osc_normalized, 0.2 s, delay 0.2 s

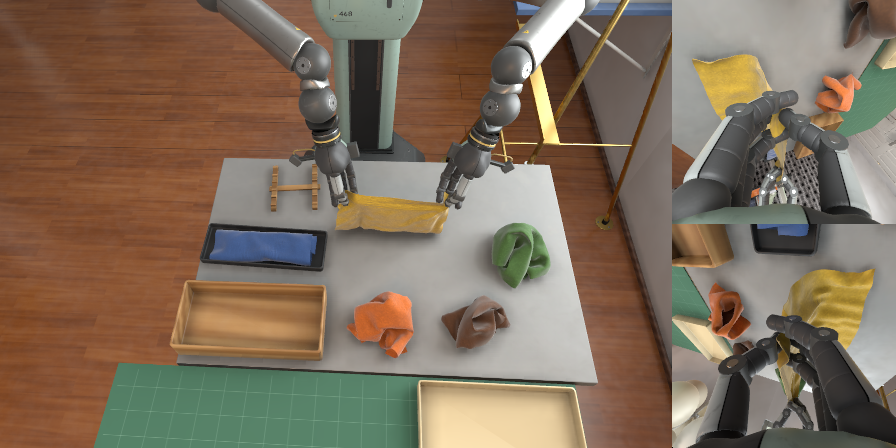R 683 -36 948, 35 23 -91, -93 0 -36, 0, tips 0 -5 144, 23 -8 143, 0 8 149, -23 -3 144. L 681 202 947, 35 -31 -88, 93 0 37, 0, tips 0 3 143, 23 5 143, 0 -11 150, -23 3 143. Base. Camera 1346 13 1870, -54 -6 -84, -5 100 -4

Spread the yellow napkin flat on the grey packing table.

[-0.098, -0.005, -0.055, -0.031, -0.034, -0.011, 1.00, 0.000, 0.000, 0.000, 0.000, 0.000, 0.000, 0.000, 0.000, 0.000, 0.000, 0.000, 0.000, -0.102, -0.002, -0.058, 0.035, -0.037, 0.013, 1.00, 0.000, 0.000, 0.000, 0.000, 0.000, 0.000, 0.000, 0.000, 0.000, 0.000, 0.000, 0.000, 0.000, 0.000, 0.000]
